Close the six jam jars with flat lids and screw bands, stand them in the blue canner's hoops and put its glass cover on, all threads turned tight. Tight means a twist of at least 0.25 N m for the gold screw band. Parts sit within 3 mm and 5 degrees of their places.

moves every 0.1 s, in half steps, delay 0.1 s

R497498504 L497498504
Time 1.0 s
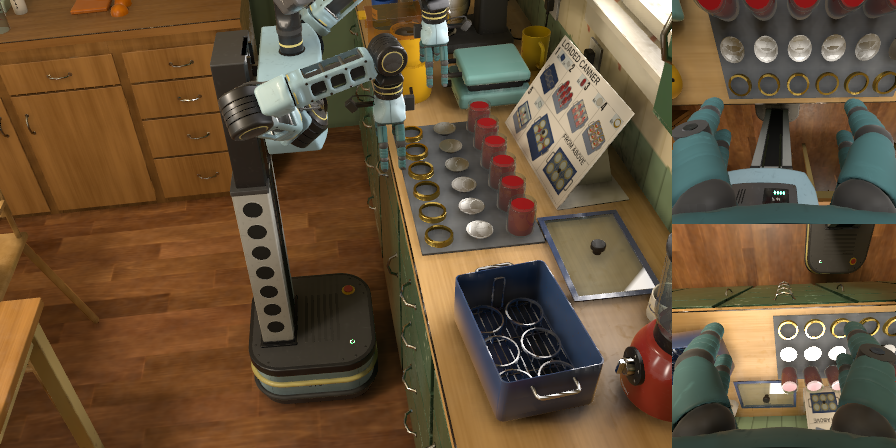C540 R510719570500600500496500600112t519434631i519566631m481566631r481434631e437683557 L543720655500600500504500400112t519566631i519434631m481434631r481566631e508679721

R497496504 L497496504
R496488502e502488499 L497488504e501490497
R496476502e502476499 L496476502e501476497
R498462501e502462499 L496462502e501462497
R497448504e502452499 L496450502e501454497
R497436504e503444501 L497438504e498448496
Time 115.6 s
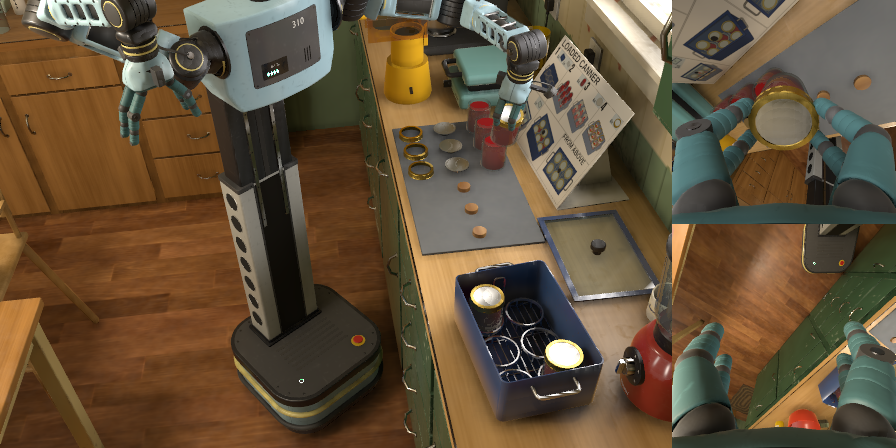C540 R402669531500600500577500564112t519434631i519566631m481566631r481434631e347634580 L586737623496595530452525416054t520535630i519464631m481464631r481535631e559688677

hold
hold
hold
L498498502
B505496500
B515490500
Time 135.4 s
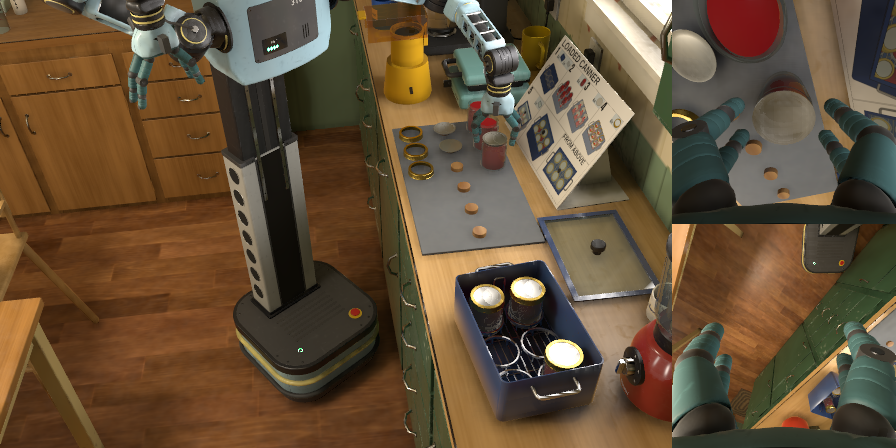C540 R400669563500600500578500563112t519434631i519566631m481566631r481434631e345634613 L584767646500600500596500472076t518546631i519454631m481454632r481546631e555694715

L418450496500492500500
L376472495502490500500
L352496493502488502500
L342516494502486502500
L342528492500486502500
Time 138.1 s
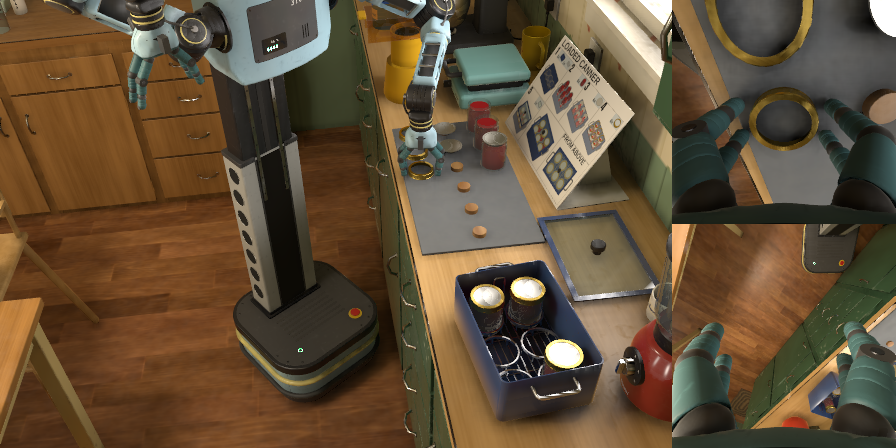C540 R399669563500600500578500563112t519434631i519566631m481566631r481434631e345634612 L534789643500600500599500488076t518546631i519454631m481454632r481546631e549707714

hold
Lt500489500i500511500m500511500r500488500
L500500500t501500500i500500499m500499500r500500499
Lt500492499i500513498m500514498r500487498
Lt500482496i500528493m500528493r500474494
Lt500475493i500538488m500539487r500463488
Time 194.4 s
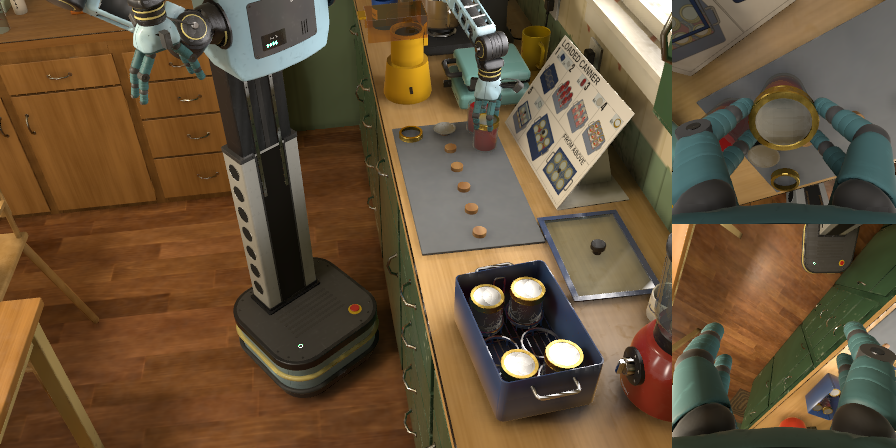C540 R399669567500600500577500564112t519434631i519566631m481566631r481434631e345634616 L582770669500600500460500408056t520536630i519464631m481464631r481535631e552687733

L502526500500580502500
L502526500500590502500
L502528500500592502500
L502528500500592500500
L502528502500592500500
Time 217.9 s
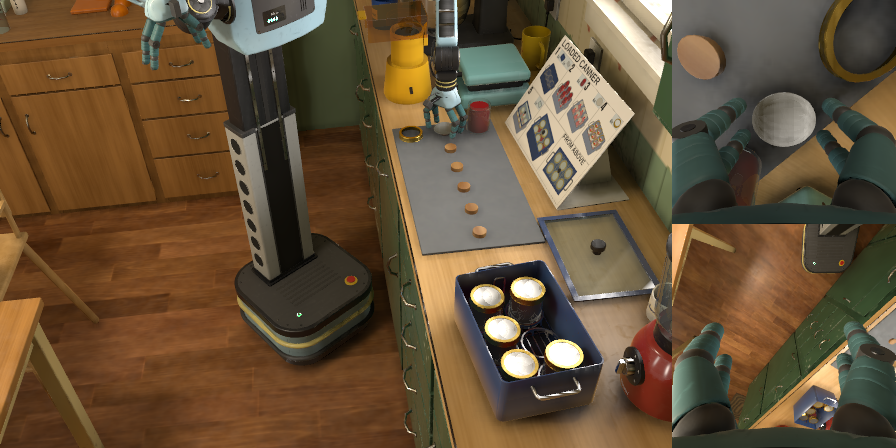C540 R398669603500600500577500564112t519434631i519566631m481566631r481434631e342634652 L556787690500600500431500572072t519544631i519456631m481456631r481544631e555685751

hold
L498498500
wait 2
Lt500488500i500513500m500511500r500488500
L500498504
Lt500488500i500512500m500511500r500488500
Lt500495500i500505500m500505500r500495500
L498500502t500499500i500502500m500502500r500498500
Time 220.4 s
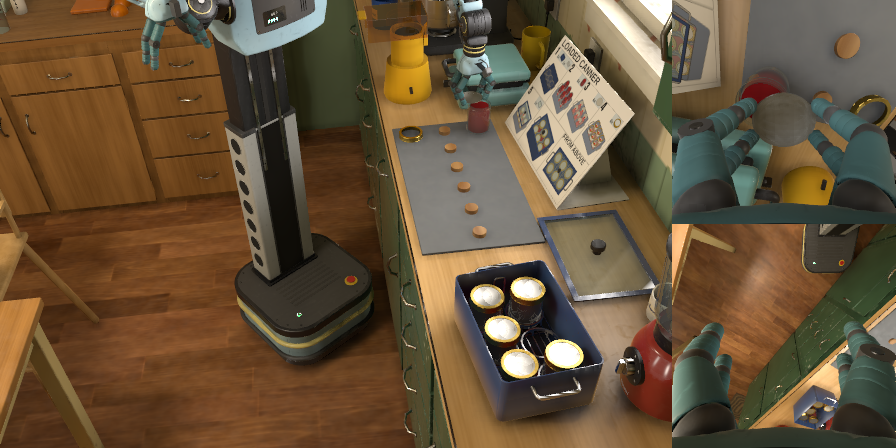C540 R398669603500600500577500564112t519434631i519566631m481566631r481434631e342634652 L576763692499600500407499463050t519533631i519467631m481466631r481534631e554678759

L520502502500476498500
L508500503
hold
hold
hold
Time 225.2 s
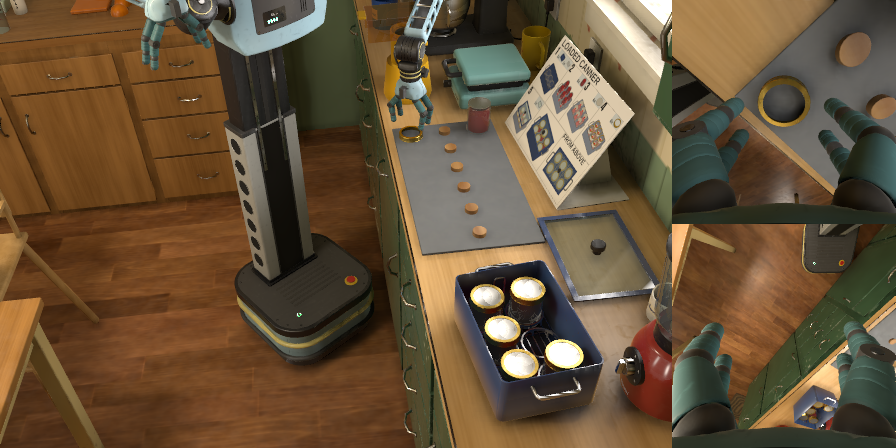C540 R398669603500600500577500564112t519434631i519566631m481566631r481434631e342634652 L531777689500600500580500440076t519546631i519454631m481454631r481546631e554686752

L500518502
L500536502
L500548502e500514478
L500546502
L500540502
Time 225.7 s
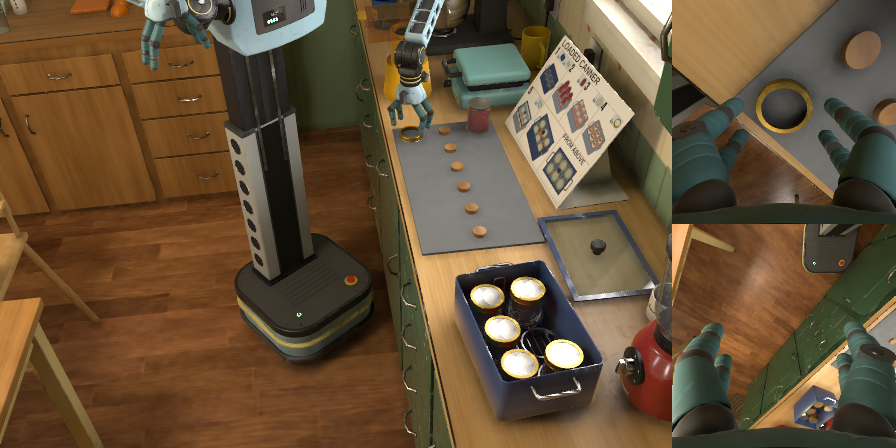C540 R398669603500600500577500564112t519434631i519566631m481566631r481434631e342634652 L531782689500600500580500440076t519546631i519454631m481454631r481546631e554688750

L500532502
L500520504500498498500
hold
hold
hold
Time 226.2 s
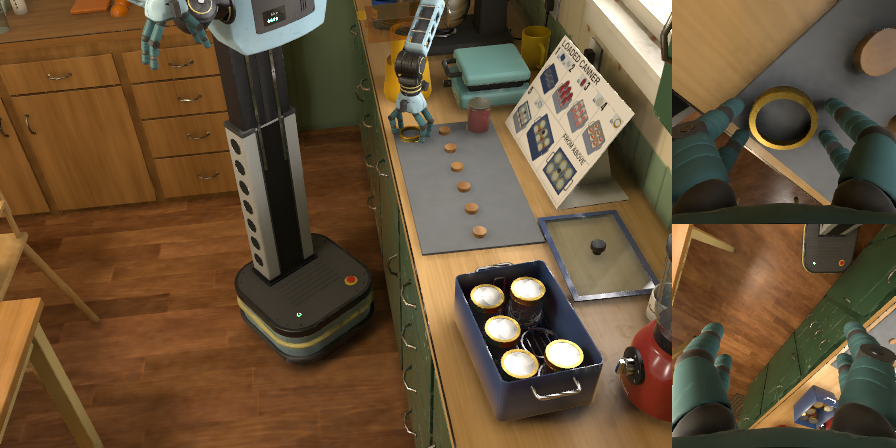C540 R398669603500600500577500564112t519434631i519566631m481566631r481434631e342634652 L531788689500600500580500441076t519546631i519454631m481454631r481546631e554690748

Lt499493500i500506500m500505500r500494500
Lt499487500i500512500m500511500r500488500
Li500512500m500511500r500488500
Lt500490500i500512500m500511500r500488500
Lt501500500i500499500m500499500r500499500
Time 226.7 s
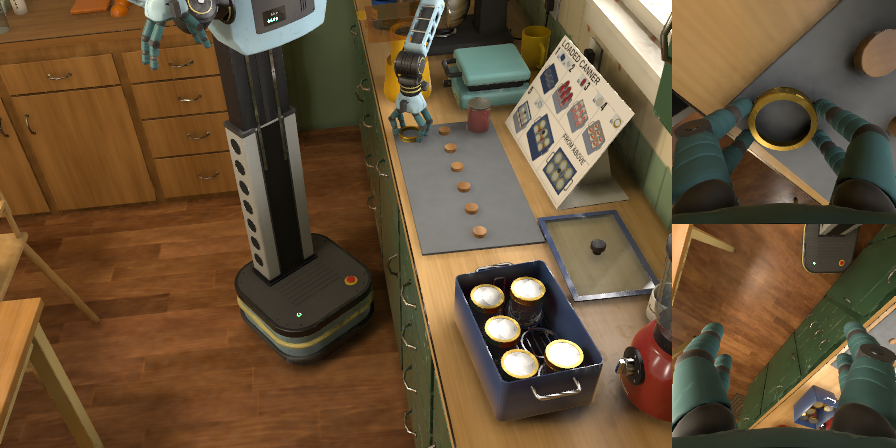C540 R398669603500600500577500564112t519434631i519566631m481566631r481434631e342634652 L531788689500600500581500441057t519535631i519462631m481461631r481536631e554690748

Lt500491499i500513498m500514498r500487498
Lt500482496i500528494m500528494r500473494
L498500500t500475493i500539488m500539488r500462488
L500496500
L508474503500488500500r500464488
L522446504500472500500
L548422506500442500500
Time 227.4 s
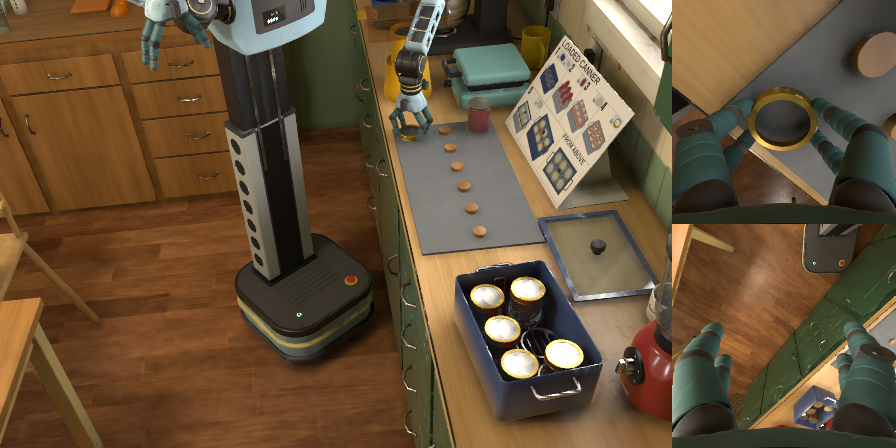C540 R398669603500600500577500564112t519434631i519566631m481566631r481434631e342634652 L532786689500600500582500443053t519533630i519464631m481463631r481534631e554690748

L576412506500414500500
L596416508500392500500
L604424509500382500500
L606432509500378500500e495470532
L604438509500376500500
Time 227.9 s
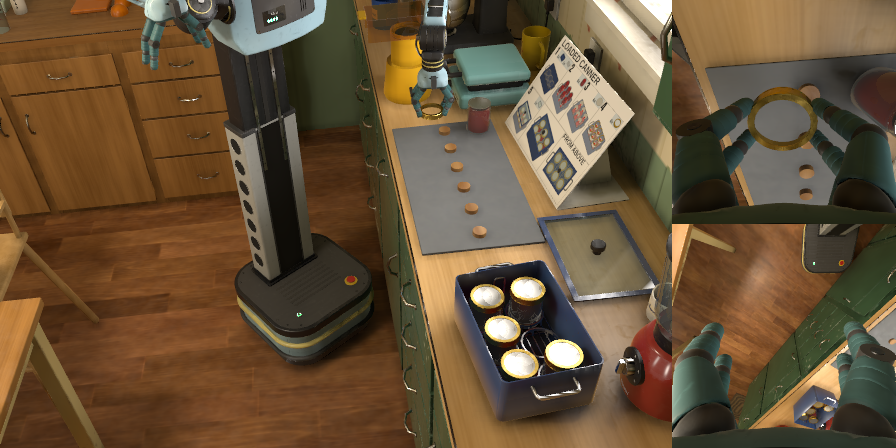C540 R398669603500600500577500564112t519434631i519566631m481566631r481434631e342634652 L549770690500600500600500507053t519533630i519464631m481463631r481534631e553683759

L606440509500376500500
L608444509500378500500
L612462509500384500500
L610484509500396500500
L584514507500422498500
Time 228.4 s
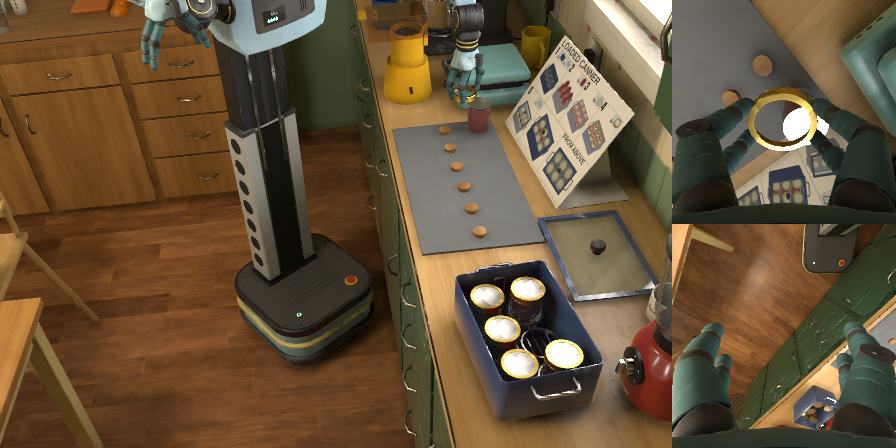C540 R398669603500600500577500564112t519434631i519566631m481566631r481434631e342634652 L572759692499600500557501582053t519533630i519464631m481463631r481534631e553679762

L550532504500448498500
L520532502500472498500
hold
hold
hold
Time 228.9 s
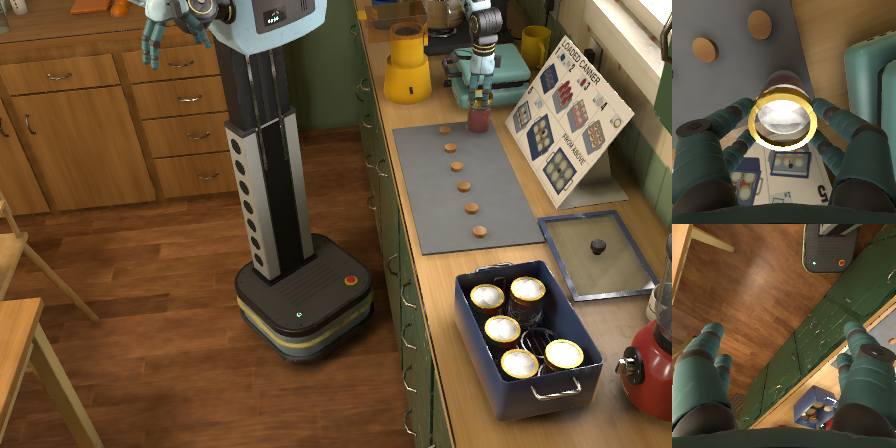C540 R398669603500600500577500564112t519434631i519566631m481566631r481434631e342634652 L581763692499600500528500596053t519533630i519464631m481463631r481534631e554681758

hold
hold
L500502502
L500508502
L498512502i501538487m501538488r501465488
L498516502i501538487m501538488r501465488
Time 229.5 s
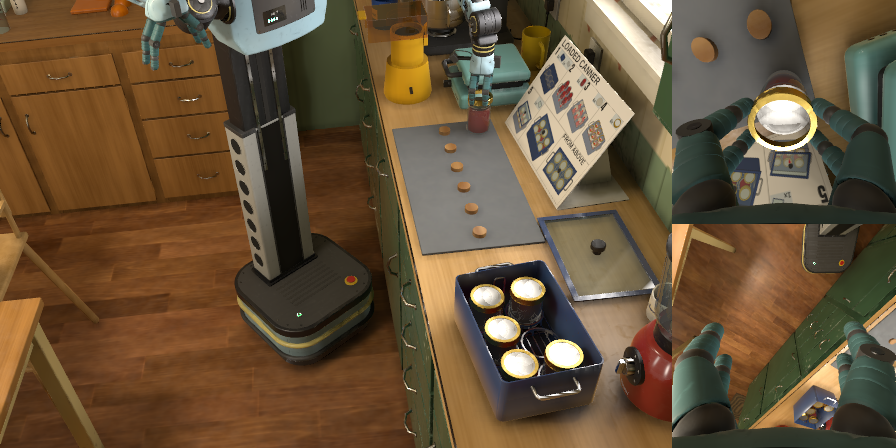C540 R398669603500600500577500564112t519434631i519566631m481566631r481434631e342634652 L581764692500600500528500596053t519533630i519464631m481463631r481534631e554681758

L498518502i501538487m501538488r501465488
L498520502i501537488m501538488r501465488
L500518502i501537488m501538488r501465488
L498516502i501537488m501538488r501465488
L500512502498524500500t499478495i501537488m501538488r501465488
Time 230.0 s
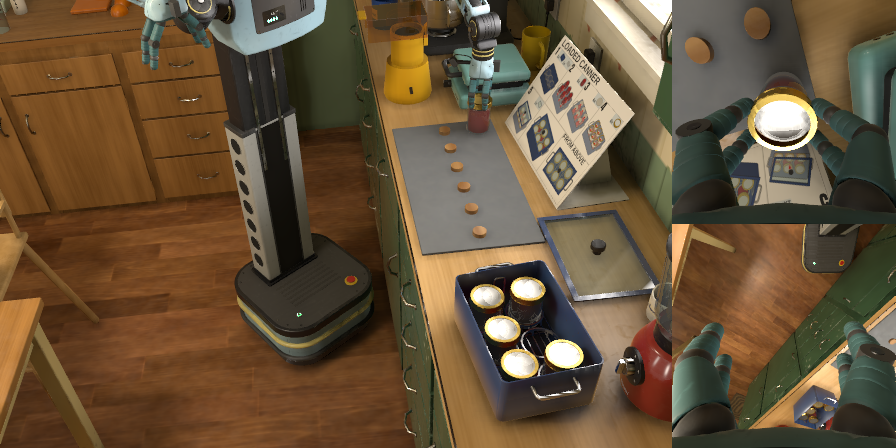C540 R397669603500600500577500564112t519434631i519566631m481566631r481434631e342634652 L581767692500600500528500596052t519533630i519464631m481463631r481534631e554682757

L500510502498564500500i502537488m502538488r502465488
L500508502498602500500i502537488m502538488r502465488
L502508502498624500500i502537488m502537488r502465488
L502510504498632500500i502537488m502537488r502465488
L502510504498634500500i502537488m502538488r502465488
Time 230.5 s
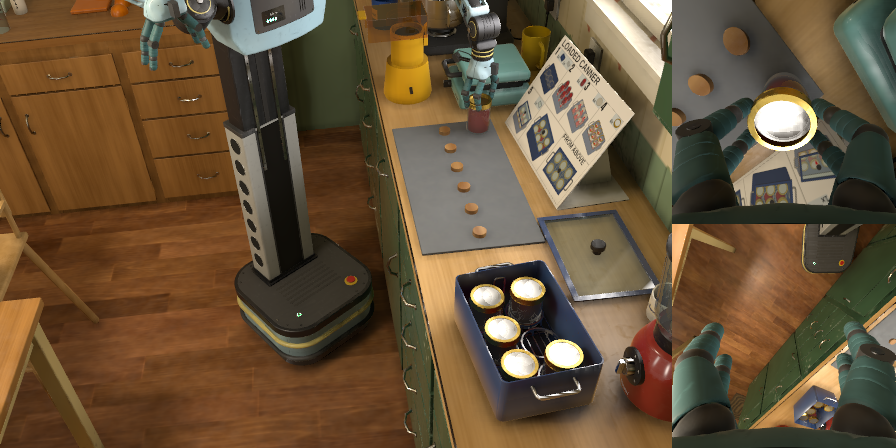C540 R397670603500600500577500564112t519434631i519566631m481566631r481434631e342634652 L581767692500600501569500573053t519533630i519464631m481463631r481534631e554682757

L502508504498636500500i502537488m502538488r502465488
L502508502498636500500i502537488m502537488r502465488
L502510502500636500500i502537488m502537488r502465488
L502510502500634500500i502537488m502538488r502465488
L500508502500634502500i502537488m502538488r502465488
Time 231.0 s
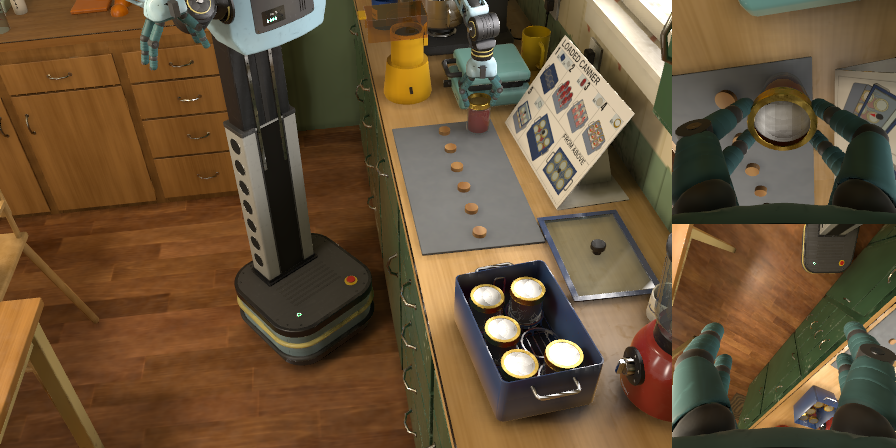C540 R397669603500600500577500564112t519434631i519566631m481566631r481434631e342634652 L581767692501600500599499483053t519533630i519464631m481463631r481534631e554683757

L500508502500634502500i502537488m502538488r502465488
L500508502500634502500i502537488m502537488r502465488
L500510504500634502500i502537488m502537488r502465488
L498510504502634502500i502537488m502537488r502465488
L498508504502634502500i502537488m502538488r502465488
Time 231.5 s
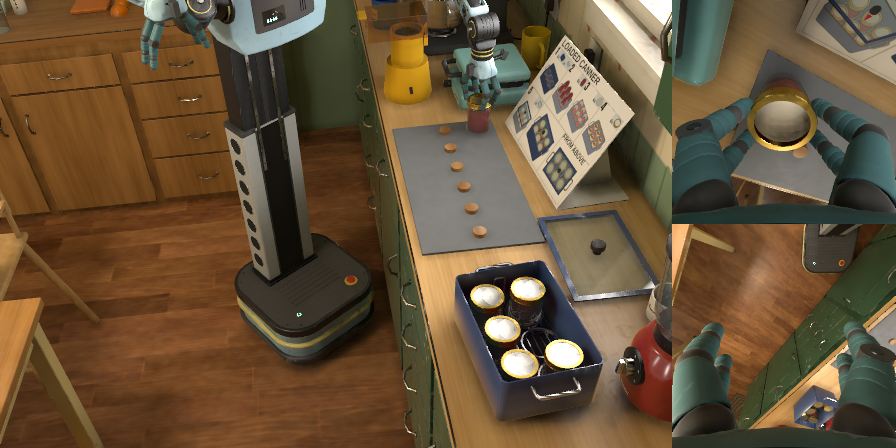C540 R397669603500600500577500564112t519434631i519566631m481566631r481434631e342634652 L581767692501600499541499409053t519533630i519464631m481463631r481534631e554683758

L498508502502634500500i502537488m502538488r502465488
L500510502502634500500i502537488m502538488r502465488
L500510502502634500500i502537488m502537488r502465488
L500508504504634500500i502537488m502538488r502465488
L498508506504634500500i502537488m502538488r502465488
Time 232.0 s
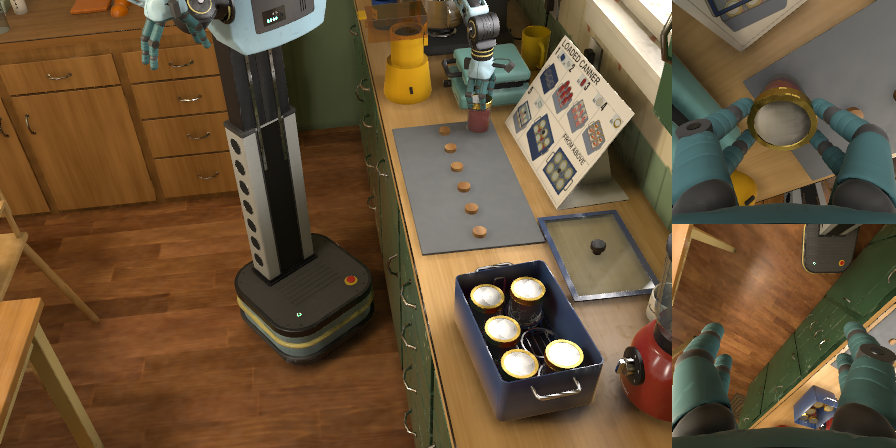C540 R397669603500600500577500564112t519434631i519566631m481566631r481434631e342634652 L581767692501600498440499420053t519533630i519464631m481463631r481534631e553683758

L498508506504634500500i502537488m502538488r502465488
L498510504502634500500i502537488m502537488r502465488
L499510506502634498500i502537488m502538488r502465488
L501508506502634498500i502537488m502538488r502465488
L501508506502636498500i502537488m502538488r502465488
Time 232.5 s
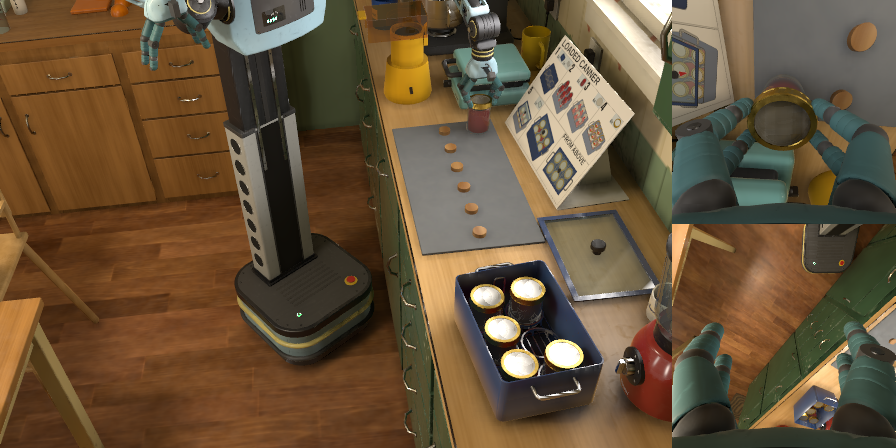C540 R397669603500600500577500564112t519434631i519566631m481566631r481434631e342634652 L581767692500600498400500495053t519533630i519464631m481463631r481534631e553684758

L500504502502636498500i502537488m502538488r502465488
L500506504502634498500i503538487m503537488r503465488
L500506504500610498500i503538487m503537488r503465488
L502506502500568500500i503537487m503537488r503465488
L502504502500530500500i503537488m503537489r503465488
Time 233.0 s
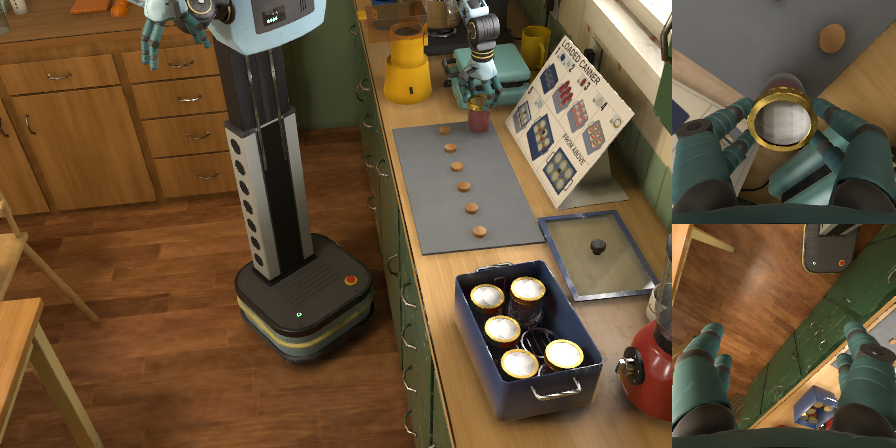C540 R397669603500600500577500564112t519434631i519566631m481566631r481434631e342634652 L581768692501600500438501579053t519533630i519464631m481463631r481534631e553684758

Li503537488m503537488r503465488
Li503537488m503537488r503465488
Li503537488m503537488r503465488
Lt499483497i502528493m502529493r502472493
L500502502t500494500i501510499m501510499r501490499
L500500502t500501500i500499500m500499500r500501500
Lt500503500i500497500m500497500r500503500
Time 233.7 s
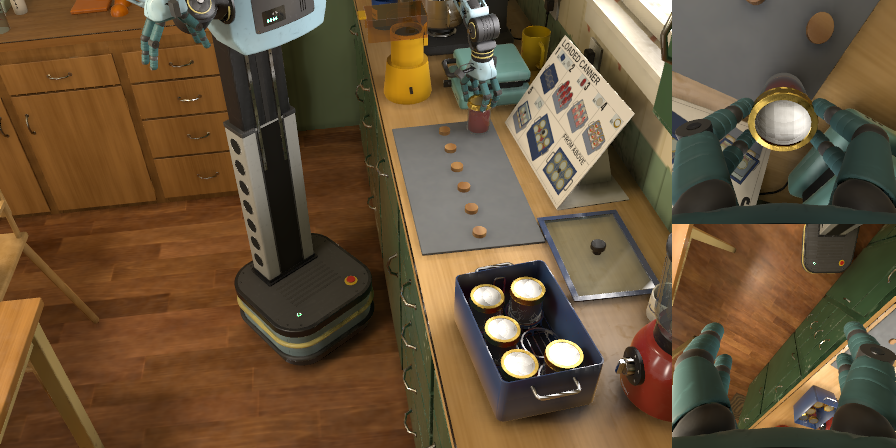C540 R397669603500600500577500564112t519434631i519566631m481566631r481434631e342634652 L581768692500600500449500586054t519534630i519464631m481463631r481535631e553684758

L500500502500496500500t500505500i500495500m500495500r500504500
L500500502500470500500t500511500i500490500m500490500r500510500
L498498502498436500500t499511500m500492500r500510500
L496498502498400500500t499506500i500496500m500496500r500506500
L498498502498378500500
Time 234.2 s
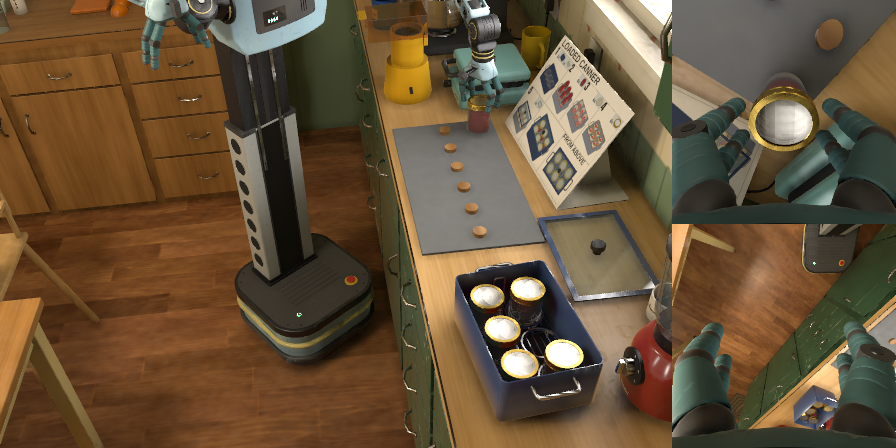C540 R398669603500600500577500564112t519434631i519566631m481566631r481434631e342634652 L581768692500600500432500573075t519546630i519454631m481454631r481545631e553684758

L498498502500366500500t500499501m500501500r500499500
L500498502500362500500e500496500
L500498502500360500500
L500498500498358500500
L498498500498358500500
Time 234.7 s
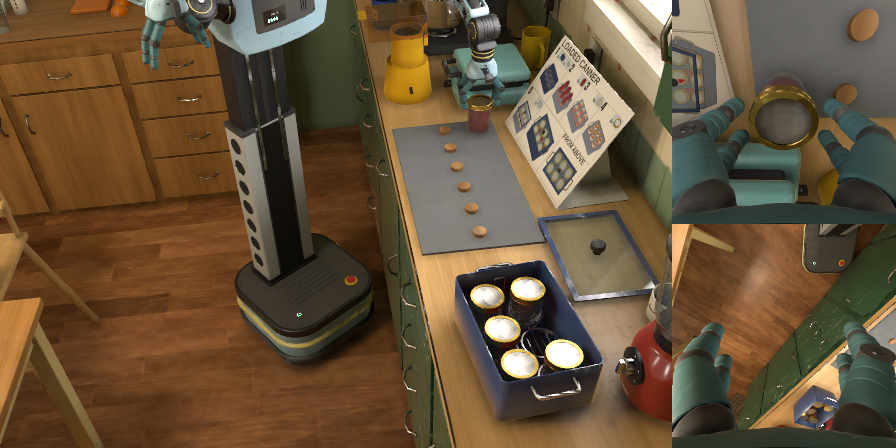C540 R398669603500600500577500564112t519434631i519566631m481566631r481434631e342634652 L581768692501600500401501483075t518545631i519455631m481454631r481545631e553684758

L498498502498360500500
L498498502498360500500
L498500502500360502500
L498500502500358502500
L500500502500360502500e502496494
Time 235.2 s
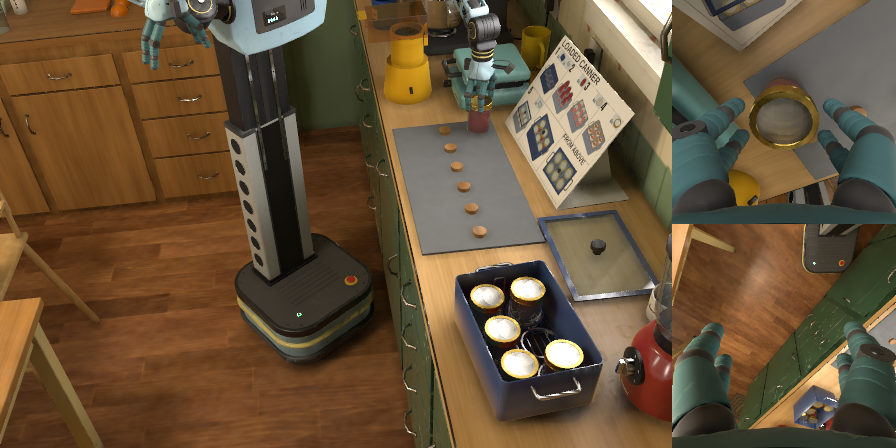C540 R398669603500600500577500564112t519434631i519566631m481566631r481434631e342634652 L581768692500600500464500407074t519545631i519455631m481454631r481545631e553685758

L500498502500360500500
L500498500500360500500
L498498502500358500500
L498498502500358500500
L498498502500360500500
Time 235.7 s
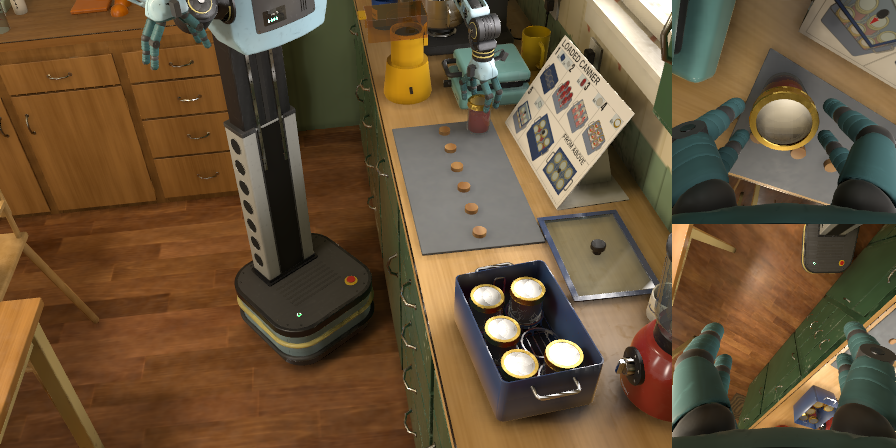C540 R398669603500600500577500564112t519434631i519566631m481566631r481434631e342634652 L581768692500600500562500422074t519545631i519455631m481454631r481545631e553685758

L498498500500360500500
L500498500500360500500
L500498500500364500500
L498500502500384500500
L498500502498410500500
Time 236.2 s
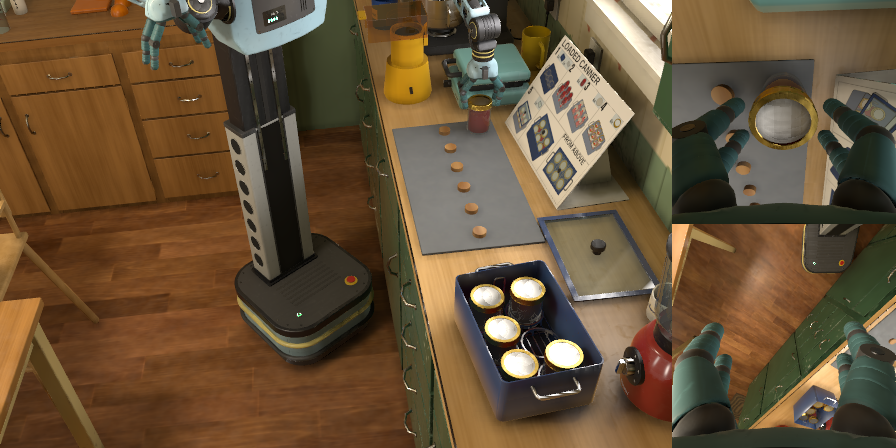C540 R398669603500600500577500564112t519434631i519566631m481566631r481434631e342634652 L581768692500600500599500512074t519545631i519455631m481454631r481545631e553686758

L498498502498444500500
hold
hold
L498500502
hold
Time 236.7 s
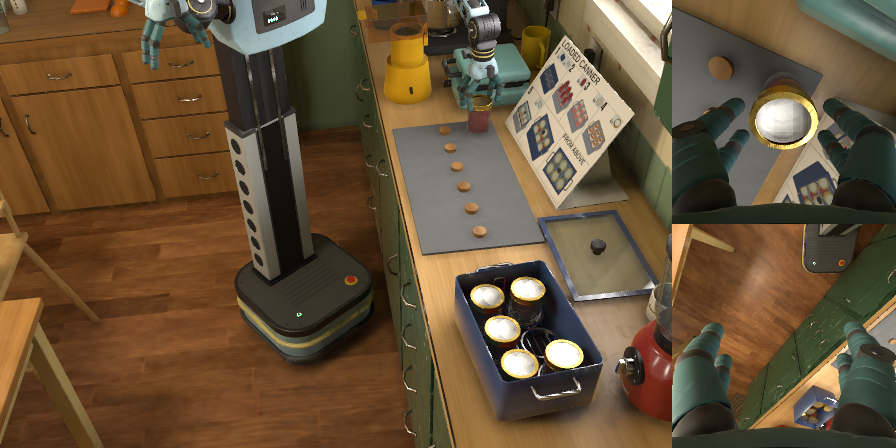C540 R398669603500600500577500564112t519434631i519566631m481566631r481434631e342634652 L581767692501600499590500543074t519545631i519455631m481454631r481545631e553686759

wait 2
Lt500495500i500506500m500506500r500494500
Lt500489500i500512500m500512500r500488500
Lt500489500i500512500m500512500r500488500
Lt500489500i500511500m500511500r500489500
Lt500496499i500509499m500509499r500491499
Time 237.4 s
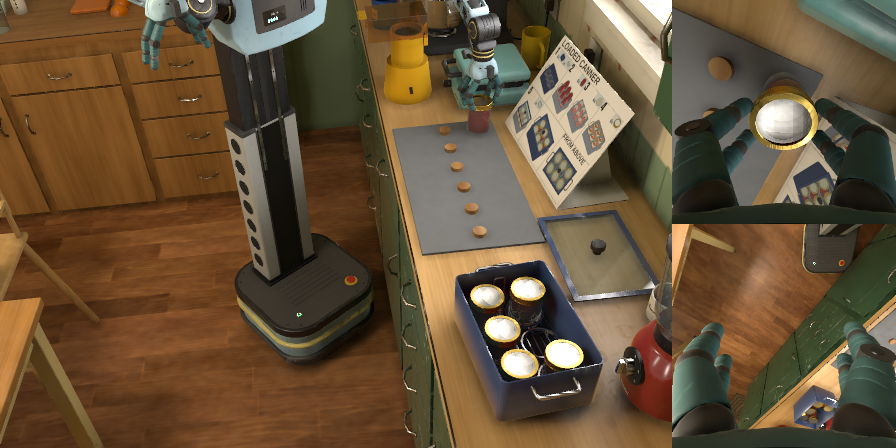C540 R398669603500600500577500564112t519434631i519566631m481566631r481434631e342634652 L581768692501600500590500543057t519536632i519463631m481463631r481537631e553686759

L498502502t500487497i500523495m500523495r500477495
L498506502t500478494i500536489m500536489r500464489
L498508502t500477495i500537489m500537489r500464489
L500512502t500478495i500536489m500536489
hold
L500510502
